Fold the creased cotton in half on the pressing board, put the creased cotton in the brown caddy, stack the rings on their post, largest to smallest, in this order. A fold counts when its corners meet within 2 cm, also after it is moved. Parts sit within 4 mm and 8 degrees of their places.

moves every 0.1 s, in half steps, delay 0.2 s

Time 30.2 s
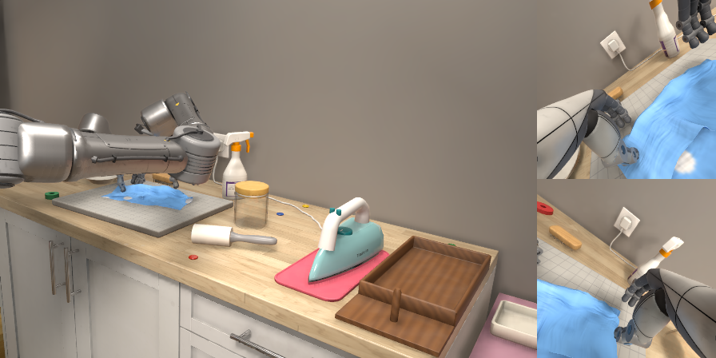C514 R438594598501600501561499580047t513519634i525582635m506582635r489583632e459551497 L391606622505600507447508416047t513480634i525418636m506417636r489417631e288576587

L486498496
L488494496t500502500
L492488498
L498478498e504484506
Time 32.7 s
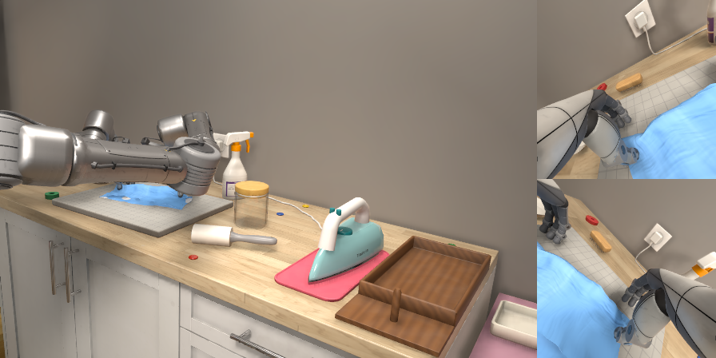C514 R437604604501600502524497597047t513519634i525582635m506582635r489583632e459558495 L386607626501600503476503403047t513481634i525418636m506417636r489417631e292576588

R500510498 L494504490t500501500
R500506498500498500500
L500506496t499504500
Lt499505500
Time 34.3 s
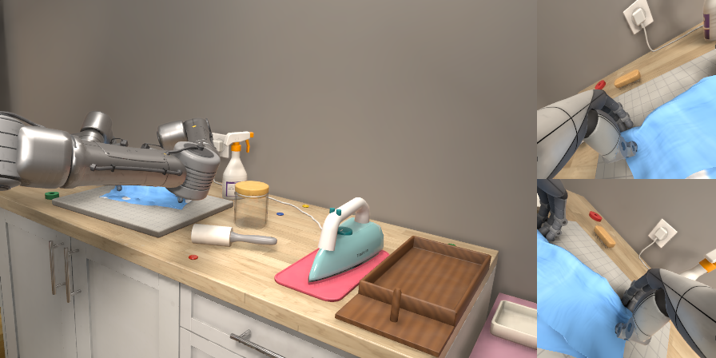C514 R437607603501600501524499597031t515526634i525574635m506571635r489569632e459559495 L384607623500600501476501403023t515470634i525430636m507431636r489428631e291576588

R496504492i500496500m500495500r500494500 L500504492t501495500i500505500m500506500
R496504492t500503501i500496500m500495500r500494500 L500502492m500505500r500505500
R496504492t500503501i500496500m500495500r500494499e498514498 L500504492t501496500i500504500m500505500r500505500
R498504492t500503501i500496500m500495500r500494499 L498504492t501495500i500505500m500506500r500505500
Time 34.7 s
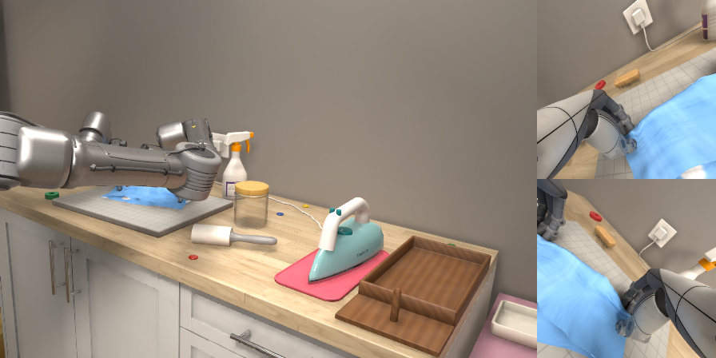C514 R437607601501600501524499597019t515531634i525568635m506564636r489561632e460560494 L384607622500600501476501403010t516465634i525437635m507439636r489434631e291576587

R498506492t501505500i500496500m500494500r500494500 L498504492i500505500m500506500r500505500
R498506492t501505500i500495500m500494499 L498504492t501495500i500505500m500506499r500505500
R496506490t501506500i500495500m500493499r500496500 L498504490t501494500i500506500m500502499r500505500
R496506492t501505500i500495500m500494499 L498504490t501494500i500507499r500505500
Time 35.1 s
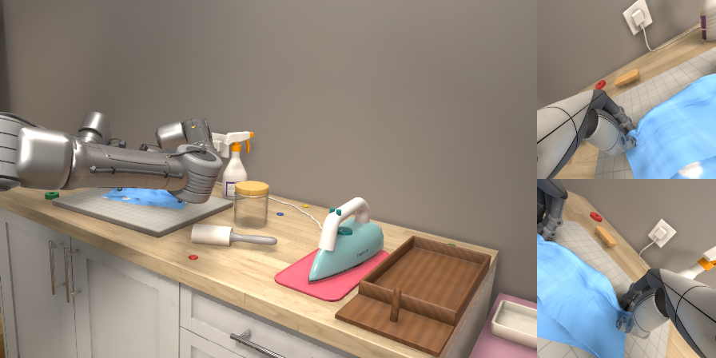C514 R436607600501600501524499597009t516536634i525563635m506558636r489554632e460561493 L384607621500600501476501403003t516462635i525442636m507443636r489441631e290576587

R498506492t501505500i500494500m500494500 L498506490t501493499r500505500
Rt501506500i500494500 Lt501492499i499504499r500505500
R498506494t501507500i500492499m500498499 L500504494t501491497i498506498m499505498
R498502494t501504499i499495499m500496498 L500500494t502479492i496513495m499509496
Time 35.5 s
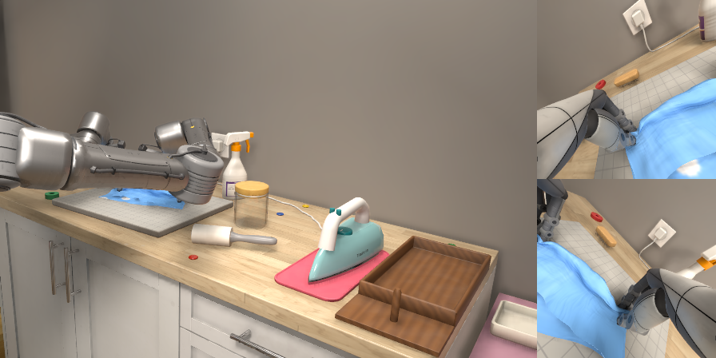C514 R436607599501600502524498597003t517539635i525560637m507555637r489551631e461561492 L384607620501600501476501403000t517459635i526444636m507441637r489446631e290577587

R500496496t502517494i497489496m499491496 L500494496t504468486i495519492m499512495
R500484500t503528488i496483493m499488494 L500482500t504465483i494521490m499512494
R500472502t505536484i496480491m499486493 L502470502t504465483
R500464506t505536484 L504464506t504465483i497522490
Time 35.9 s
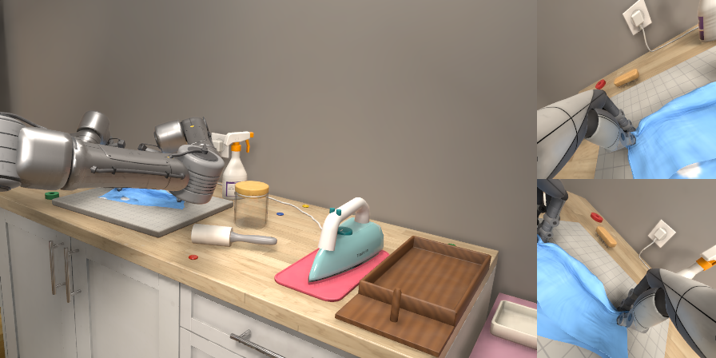C514 R436606599501600501524499597000t517539635i525555636m506555637r489551631e461560492 L384606620500600501476501403000t517458635i523444636m507443636r489449631e290577587

R500464508t505536484 L504464508t504467484i495521491
R500470508t505536484m496487493 L504470508t504467484
R502480506t505536484 L502480504t504467484
Rt505536484 L502488500t504467484
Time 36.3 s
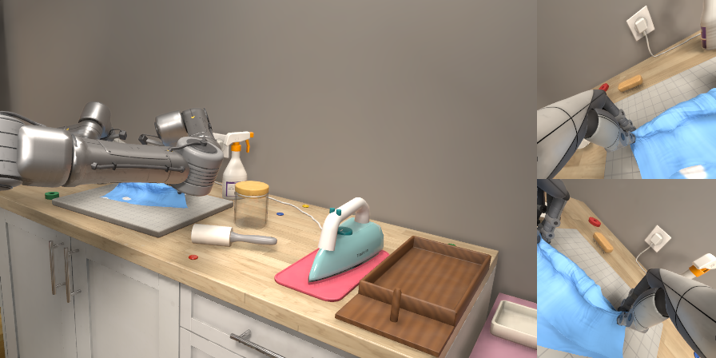C514 R436599601501600501524499597000t517540635i523555636m509555637r489551631e461557494 L384599622500600501476501403000t517456635i525445636m506445635r489449631e292573589

Rt505535484 Lt504467484
R500498496t504535484 Lt504467484
Rt504535484 Lt504467484
Rt504535484 Lt504467484
Rt504535484 Lt504467484
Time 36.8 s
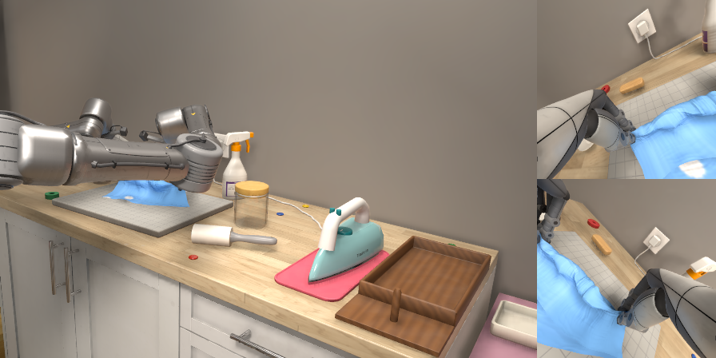C514 R436598602501600501524499597000t517540635i523556636m508555637r489551631e460555495 L385598622500600501476501403000t517456635i525444636m506445635r489449631e293572589

Rt504535484 Lt504467484
Rt504535484 Lt504467484
Rt504535484 Lt504467484
Rt504535484 Lt504467484
Rt504535484 Lt504467484
Rt504535484 Lt504467484
Rt504535484 L500498498t504467484
Rt504535484 Lt504467484
Rt504535484 Lt504467484
Rt504535484 Lt504467484
Rt504535484 Lt504467485
Rt504535484 Lt504467485
Rt504535484 Lt504467485
Rt504535484 Lt504468484
Rt504535484 Lt504468484
Rt504535484 Lt504468484
Rt504535484 Lt504468484
Rt504535484 Lt504468484
Rt504535484 Lt504468484
Rt504535484 Lt504468484
Rt504535484 Lt504468485
Rt504535484 Lt504468485
Rt504535484 Lt504468485
Rt504535484 Lt504468485
Rt504535484 Lt504468485
Rt504535484 Lt504468485
Rt504535484 Lt504468485
Rt504535484 Lt504468485
Rt504535484 Lt504468485
Rt504535484 Lt504468485
Rt504535484 Lt504468485
Rt504535484 Lt504468485
Rt504535484 Lt504468485
Rt504535484 Lt504468485
R500490494500502500500t504535484 L500492494500502500500t504468485
R498482492500504500500t504535484 L498482492500504500500t504468485e498486504
R498466488500508500500t504535484 L494464488502508500500t504468485
R496450482500512500500t504535484 L492450486502512500500t504468485
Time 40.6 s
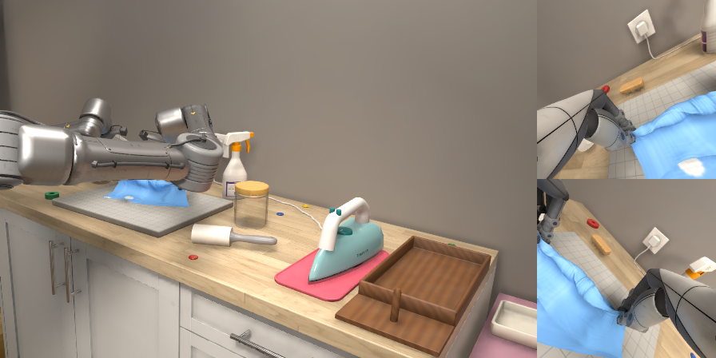C514 R436596602501600501525499597000t517540635i523556636m508555637r489551631e460554495 L385596622500600501475501403000t517456635i525444636m506446635r489449631e292571589

R490436480500516500500t504535484 L488436488500516500500t504468485
R482426480502518500500t505535484e498466506 L488426496500518500500t504468485
R476426484500520500500t504535484e488464516 L486424512500520500500t504468485
R468428488500520500500t504535484 L484428526500520500500t504468485
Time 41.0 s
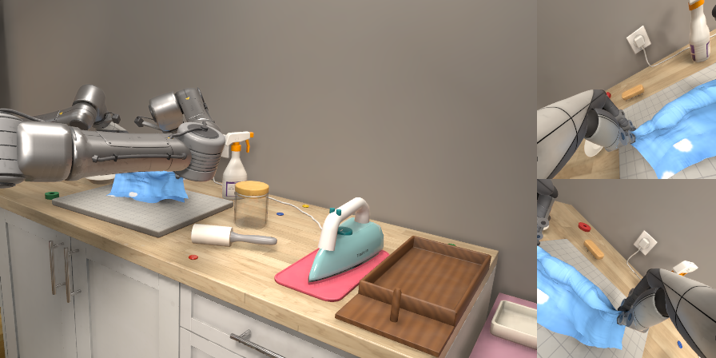C514 R435586599501600502534498594000t517540635i523556636m508555637r489551631e461549495 L383586620500600502466502406000t517456635i525444636m506445635r489449631e290566591

R460430494500520500500t504535484 L484430538500520500500t504468485
R454430496498520500500t504535484 L484430546500520498500t504468485
R450432496498518500500t504535484 L486430550500520498500t504468485
R450430498500520500500t504535484 L486430550502520500500t504468485
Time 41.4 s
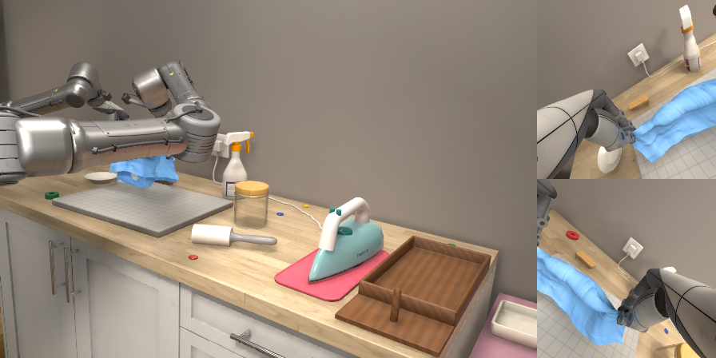C514 R427571597501600502548498588000t517540635i523556636m508555637r489551631e459540498 L380571627501600501452501412000t517456635i525444636m506445635r489449631e286557592

R448430500500520500500t504535484 L488430546502520500500t504468484
R448432500500520498500t504535484e442456538 L490430544500518500500t504468484
R446434502500520498500t504535484 L492432544500518500500t504468485
R444434504500520500500t504535484 L494432544502520500500t504468485
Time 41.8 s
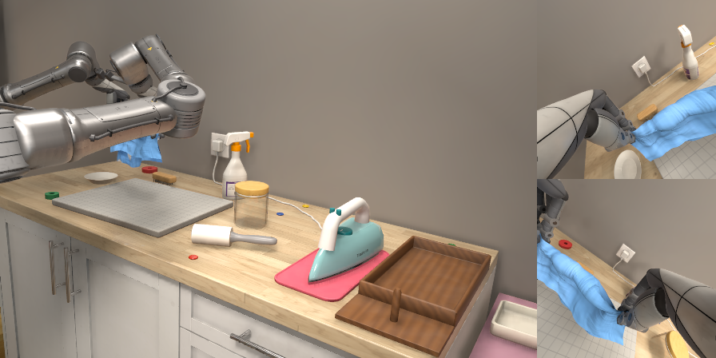C514 R416556598501600501560498580000t517540635i523556636m508555637r489551631e450528505 L377556638501600501440501420000t517456635i525444636m506445635r489449631e285548593

R444432504500518500500t504535484 L494432540502520498500t504468485
R444434504500518500500t504535484 L494432538502520498500t504468485
R444434506500518500500t504535484e420436520 L496434536502518500500t504468484
R444436508500518500500t504535484e414430514 L498436534502518500500t504468484
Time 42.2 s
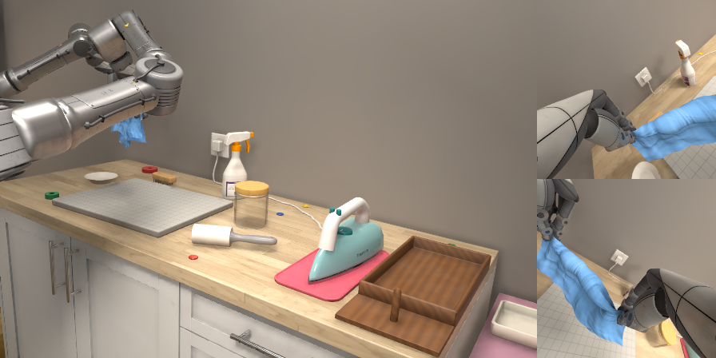C514 R404542600501600501571498570000t517540635i523556636m508555637r489551631e437518512 L376542648501600500429501430000t517456635i525444636m506445635r489449631e290539594

R452442508502518500500t504535484e416432508 L500442528502516500500t504468485
R458450506502514500500t504535484e422442502 L498450522502514500500t504468485
R470462502502510500500t504535484e438460502 L500462514502510500500t504468485
R482474500502506500500t504535484 L500474508502506500500t504468484
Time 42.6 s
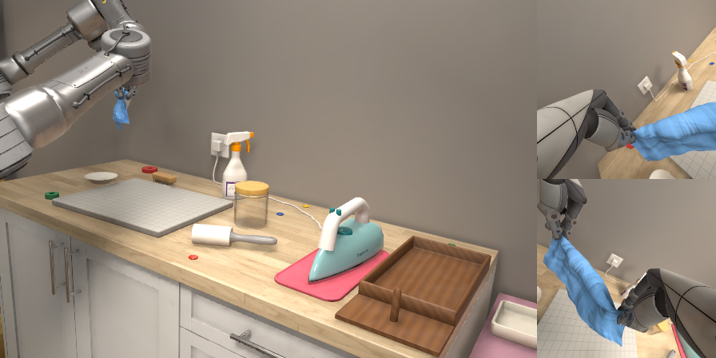C514 R393530602501600501580499560000t517540635i523556636m508555637r489551631e420503515 L375530656501600501420501440000t517456635i525444636m506445635r489449631e297529594

R492488498t504535484 Lt504468484
R498496498500502500500t504535484 L502494498t504468485
Rt504535484 Lt504468485
Rt504535484 Lt504468485
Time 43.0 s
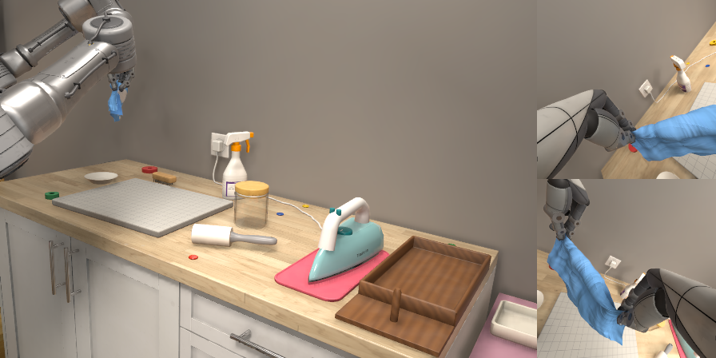C514 R389526603501600501582498557000t517540635i523556636m508555637r489551631e412497515 L375526658501600501418502443000t517456635i525444636m506445635r489449631e301524593

Rt504535484 Lt504468484
Rt504535484 Lt504468484
R502498494t504535484 L500498494t504468485
Rt504535484 L500498494t504468485
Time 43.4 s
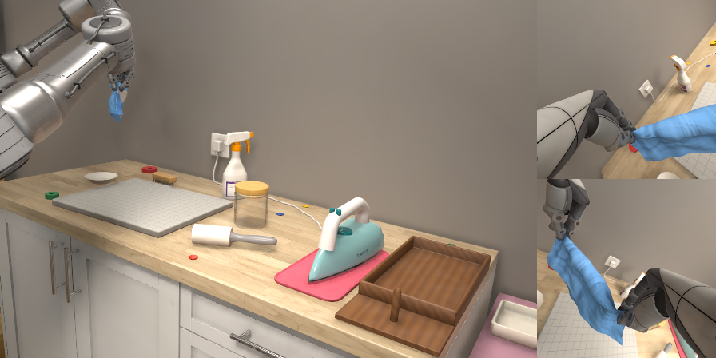C514 R389526603501600501583498556000t517540635i523556636m508555637r489551631e411497515 L375526658502600501418502443000t517456635i525444636m506445635r489449631e301524593

Rt504535484 Lt504468485
Rt504535484 Lt504468484
Rt504535484 Lt504468484
Rt504535484 Lt504468485
Rt504535484 Lt504468485 B501499498
Rt504535484 Lt504468485 B503497492
Rt504535484 Lt504468484 B507492483
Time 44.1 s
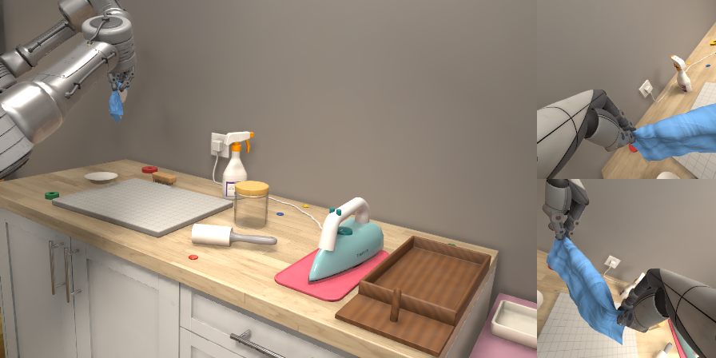C514 R389526603501600501583498556000t517540635i523556636m508555637r489551631e411497515 L375526658502600501418502443000t517456635i525444636m506445635r489449631e301524593

Rt504535484 Lt504468484 B511487472
Rt504535484 L510498494t504468485 B516481461
Rt504535484 Lt504468485 B519477451
Rt504535484 Lt504468485 B522473443
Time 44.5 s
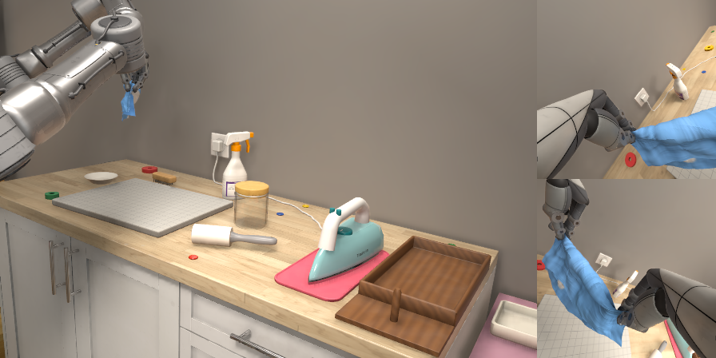C514 R404525600502600501586498551000t517540635i523556636m508555637r489551631e419497511 L393525655502600501414502448000t517456635i525444636m506445635r489449631e313524595

Rt504535484 Lt504468484 B524470436
Rt504535484 Lt504468484 B527466430
Rt504535484 Lt504468485 B528464425
Rt504535484 Lt504468485 B529462421
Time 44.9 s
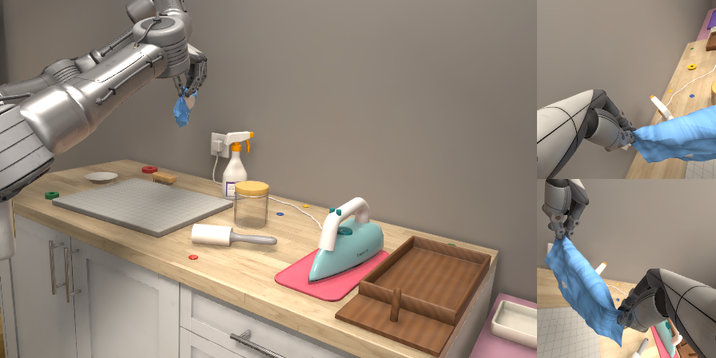C514 R452526582502600501595498533000t517541635i523556636m508555637r489551631e450497490 L453526638502600501406502467000t517456635i525444636m506445635r489449631e364524595

Rt504535484 Lt504468485 B530461419
Rt504535484 Lt504468484 B531461419
Rt504535484 Lt504468484 B530462420
Rt504535484 Lt504468484 B529463422
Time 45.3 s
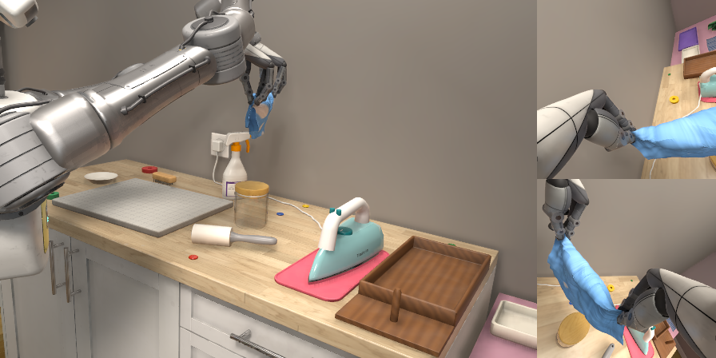C514 R502526549502600500600498509000t517541635i523556636m508555637r489551631e478497460 L516526603502600500401502490000t517456635i525444636m506445635r489449631e420524583

Rt504535484 Lt504468485 B528465426
Rt504535484 Lt504468485 B525468432
Rt504535484 Lt504468485 B523471439
Rt504535484 Lt504468484 B520475447
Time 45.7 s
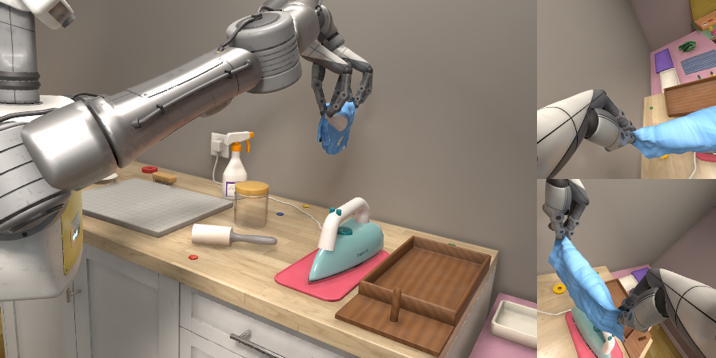C514 R540526508501600500599499487000t517541635i523556636m508555637r489551631e497497428 L566526559502600500401502512000t517456635i525444636m506445635r489449631e467524560

Rt504535484 Lt504468484 B518479455
Rt504535484 Lt504468484 B514484465
Rt504535484 Lt504468485 B510489476
Rt504535484 Lt504468485 B505494486
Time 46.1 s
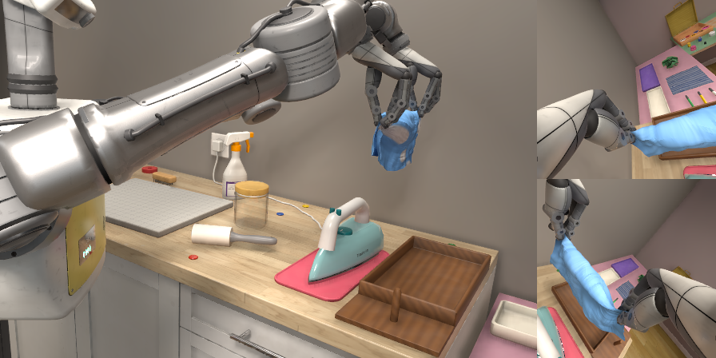C514 R557526482502600500597498475000t517541635i523556636m508555637r489551631e504497410 L589525528502600500403502525000t517456635i525444636m506445635r489449631e488524544

Rt504535484 Lt504468485
Rt504535484 Lt504468484
Rt504535484 Lt504468484
Rt504535484 Lt504468484
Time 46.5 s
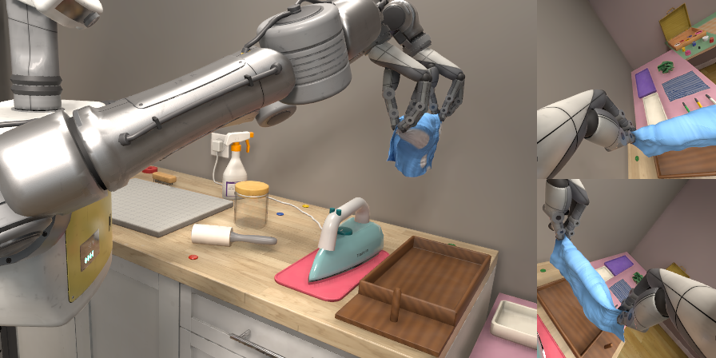C514 R561526474502600500596498471000t517541635i523556636m508555637r489551631e506497402 L595525520502600500404502528000t517456635i525444636m506445635r489449631e497524537

R502500490500500500500t504535484 L502498492500502500500t504468485
Rt504535484 L500498492t504468485
Rt504535484 Lt504468485
Rt504535484 Lt504468484
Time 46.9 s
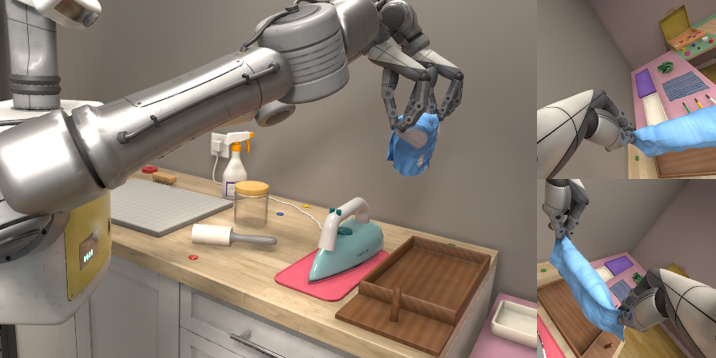C514 R561526474502600499596498472000t517541635i523556636m508555637r489551631e506497402 L595525520502600499404502528000t517456635i525444636m506445635r489449631e497524537

Rt504535484 Lt504468484
Rt504535484 Lt504468484
Rt504535484 Lt504468485
Rt504535484 Lt504468485
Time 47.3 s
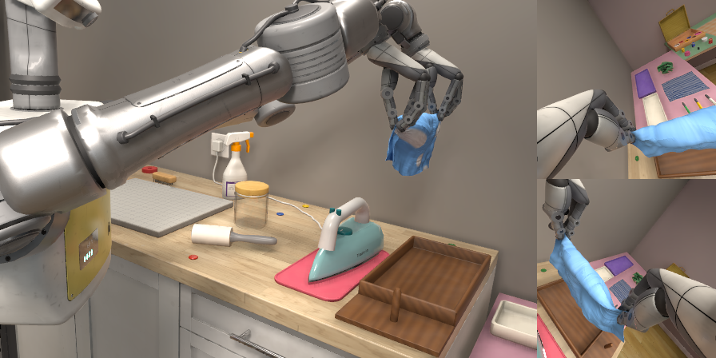C514 R561526475502600499596498472000t517541635i523556636m508555637r489551631e506497402 L594525520502600499404502528000t517456635i525444636m506445635r489449631e497524537

Rt504535484 Lt504468485
Rt504535484 Lt504468484
R496500498t504535484 L496500498t504468484
R496510498t504535484 L496508500t504468484
R498522500500502500500t504535484 L496522502500502500500t504468485
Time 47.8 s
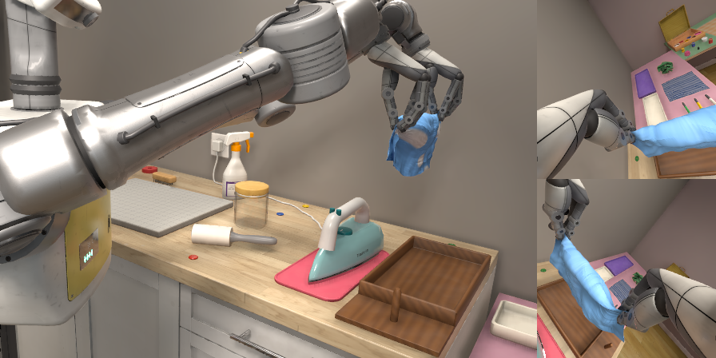C514 R561526474502600499596498472000t517541635i523556636m508555637r489551631e506497402 L594526520502600499404502529000t517456635i525444636m506445635r489449631e497524537

R498542504500504500500t504535484 L496542504500506500500t504468485
R498560510500506500500t504535484 L496560508500508500500t504468485
R498576512500508500500t504535484 L494576512500508500500t504468484
R498586512500508500500t504535484 L494586514500508500500t504468484
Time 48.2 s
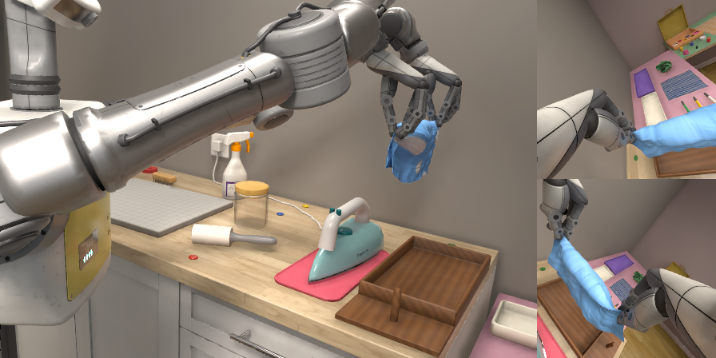C514 R561533475502600499595498470000t517541635i523556636m508555637r489551631e508501403 L594532521502600499405502531000t517456635i525444636m506445635r489449631e496530540

R496590514500508500500t504535484 L494590514500510500500t504468484
R496590514502510500500t504535484 L494590514500510500500t504468485
R496590514502510500500t504535484 L494590514500510500500t504468485
R498588512500508500500t504535484 L494588514500510500500t504468485
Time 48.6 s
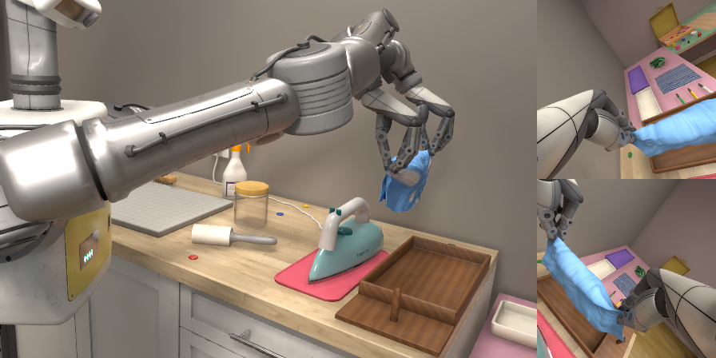C514 R561549479502600499594498465000t517541635i523556636m508555637r489551631e509509405 L594549524502600499407502536000t517456635i525444636m506445635r489449631e493539544

R500584508500508500500t504535484e500558526 L498584510500508500500t504468484
R504578502500508500500t504535484 L504578504500508500500t504468484
R512568494500508500500t504535484 L510568494500506500500t504468485
R520558488502510498500t504535484 L518558486500506500500t504468485
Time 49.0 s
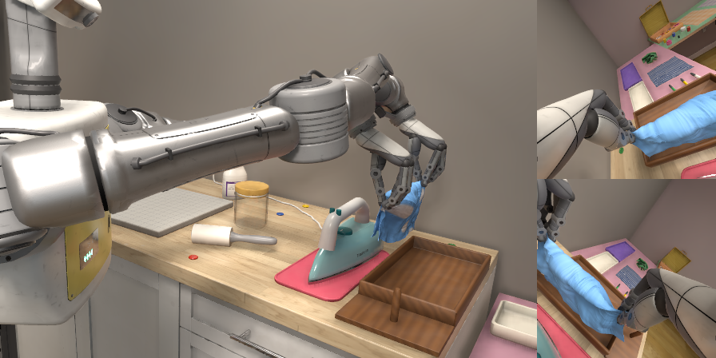C514 R561570482501600499591499458000t517541635i523556636m508555637r489551631e510522409 L594570528502600499410502543000t517456635i525444636m506445635r489449631e489552547

R524548480502510498500t504535484e496514512 L524546480t504468485
R530540474500510500500t504535484e494506512 L528540476500502500500t504468484e530508468
R534532472500510500500t504535484 L532536474500502500500t504468484
R532532474500508500500t504535484 L534532472t504468484
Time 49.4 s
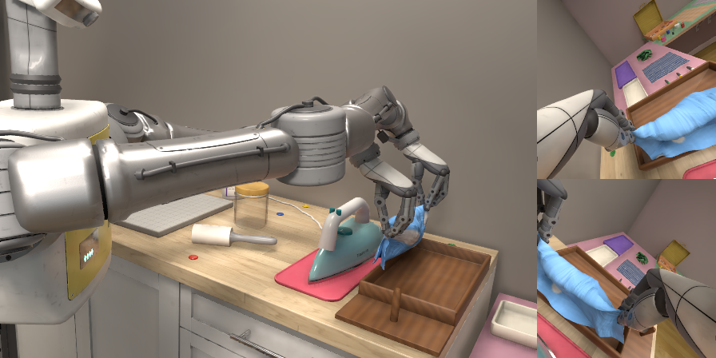C514 R566582480502600499588498452000t517541635i523556636m508555637r489551631e510526410 L598582526501600499412502547000t517456635i525444636m506445635r489449631e491556544

R532534472500508500500t504535484 L532534472502502498500t504468485
R530536470500508498500t504535484 L530532472502502498500t504468485
R528534470500508498500t504535484 L528532470t504468485
R526532470500508500500t504535484 L524532470t504468484
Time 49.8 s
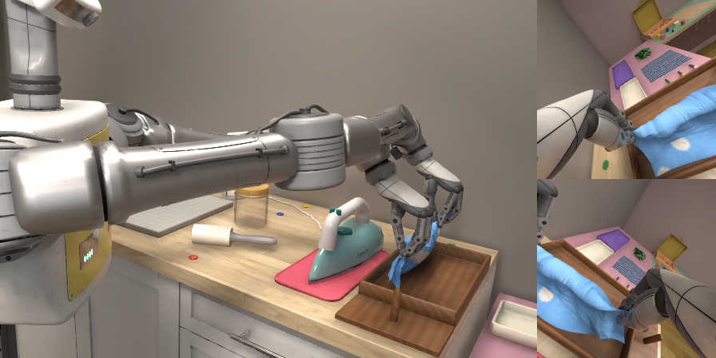C514 R573590475501600499584499447000t517541635i523556636m508555637r489551631e511530411 L605590520501600499412501548000t517456635i525444636m506445635r489449631e497557536

R522530470502506500500t504535484 L522530470t504468484
R518528472502504498500t504535484 L518528472t504468485
R514528474500504498500t504535484 L514526474t504468485
R508526478t504535484 L508526478t504468485
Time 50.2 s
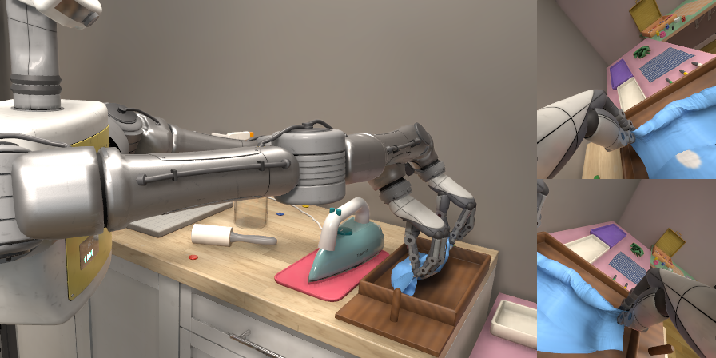C514 R580598468501600499581499442000t517541635i523556636m508555637r489551631e512535409 L612598514501600499412501548000t517456635i525444636m506445635r489449631e503558526

R504522484500502500500t504535484 L504522486t504468484
R502518488t504535484 L500518488t504468484
R500512492t504535484 L498512492t504468485
R498506494t504535484 L496506496t504468485
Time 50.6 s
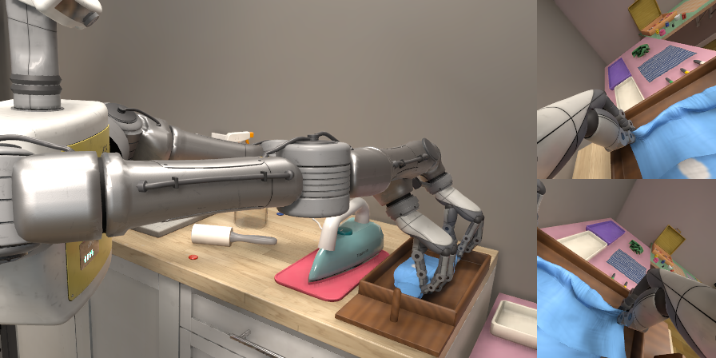C514 R582604465501600499580498440000t517541635i523556636m508555637r489551631e512538408 L614604510501600499412502548000t517456635i525444636m506445635r489449631e505560523

Rt504535484 Lt504468485
Rt504535484 Lt504468484
Rt504535484 L496496496t504468484
Rt504535484 Lt504468485
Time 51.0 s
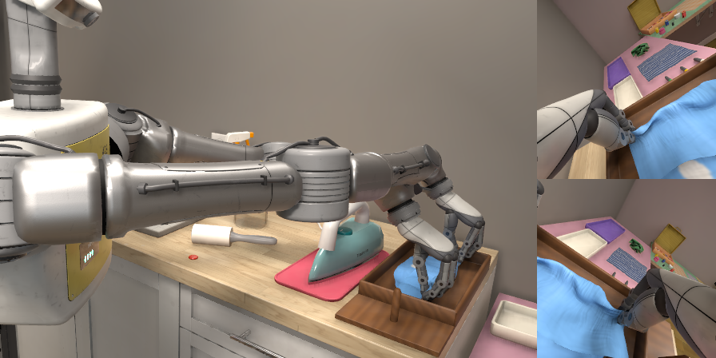C514 R583606464501600499580498440000t517541635i523556636m508555637r489551631e512539408 L615606510501600499412502548000t517456635i525444636m506445635r489449631e505561522

R496496496t504535484 Lt504468485
R492490498t504535484 L494494496t504468485
R488480498500498500500t504535484 L490488496t504468484
R482464500500496500500t504535484 L486480498t504468484
R478450500500494500500t504535484 L482474498t504468485
R476444502500494500500t504535484e504478486 L480472496t504468485
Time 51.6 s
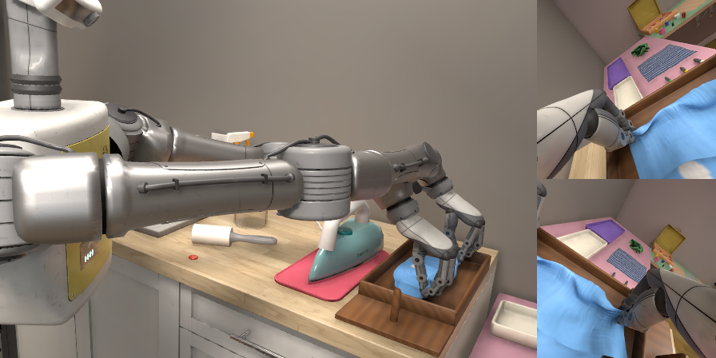C514 R582604464501600499580498441000t517541635i523556636m508555637r489551631e513538407 L614605510501600499412502548000t517456635i525444636m506445635r489449631e505561523

R476444500500494500500t504535484 L482472496t504468485
R476446502500494500500t504535484 L484472496t504468484
R478450502500494500500t504535484 L484474496t504468484
R482464502t504535484 L486482496t504468485
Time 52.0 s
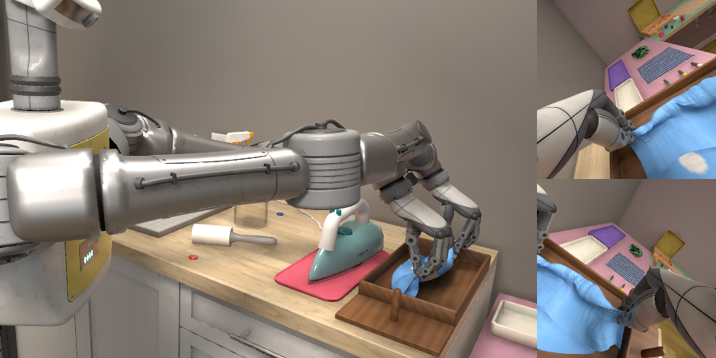C514 R578593465502600499583498444000t517541635i523556636m508555637r489551631e515532402 L611600509502600500412502548000t517456635i525444636m506445635r489449631e502561527

R488476498500498502500t504535484 L490486498t504468485
R494488498t504535484 Lt504468485
Rt504535484 Lt504468484
Rt504535484 Lt504468484
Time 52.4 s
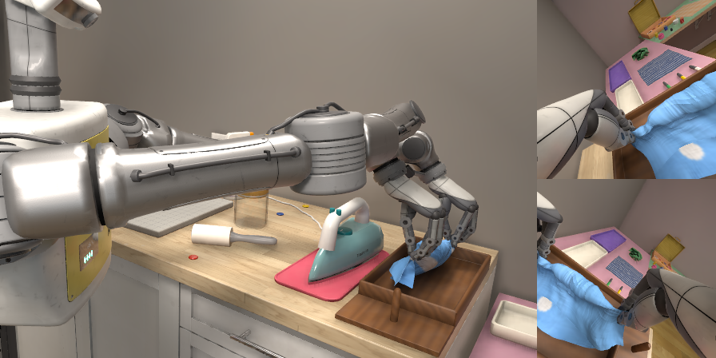C514 R574586466502600499585498447000t517541635i523556636m508555637r489551631e515527400 L609596509502600499412502548000t517456635i525444636m506445635r489449631e501561530

Rt504535484 Lt504468485
Rt504535484 Lt504468485
Rt504535484 Lt504468485
R496496498t504535484 L496492498t504468484
R494492500500498500500t504535484 L494486502t504468484
R490486502t504535484 L488474506t504468485
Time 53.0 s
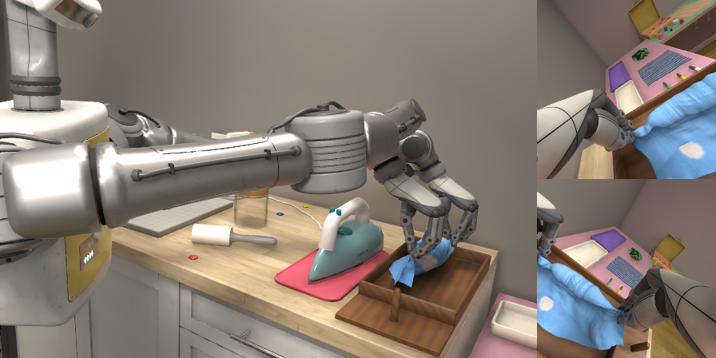C514 R574585466501600499585498447000t517541635i523556636m508555637r489551631e515526401 L609596509501600499412502548000t517456635i525444636m506445635r489449631e501561530

R486478506502496500500t504535484 L482462510t504468485
R478472512502494500500t504535484 L476450514t504468485
R472468518500494500500t504535484 L472442520t504468484e490472522
R464470524500494500500t504535484 L466444524t504468484
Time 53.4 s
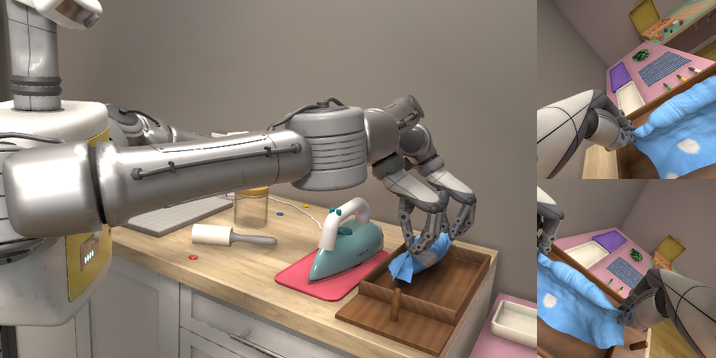C514 R573582468501600499586499449000t517541635i523556636m508555637r489551631e515524400 L607590511502600499412502548000t517456635i525444636m506445635r489449631e499558534

R456474530500492500500t504535484 L460450528t504468485
R450478534500492500500t504535484 L456458528t504468485
R444484536500492500500t504535484 L454464530500498502500t504468485
R444490536500492500500t504535484 L456472530t504468484
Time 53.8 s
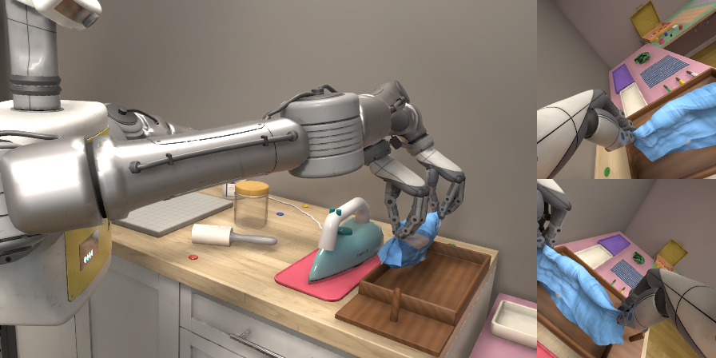C514 R566577473501600499588498453000t517541635i523556636m508555637r489551631e514521402 L601581516502600500412502548000t517456635i525444636m506445635r489449631e495555540

R450500534500494500500t504535484 L458480526t504468484
R458516528500494500500t504535484 L466490518498500500500t504468485
R470532522t504535484 L476500514t504468485
R482546514t504535484 L486508508t504468485
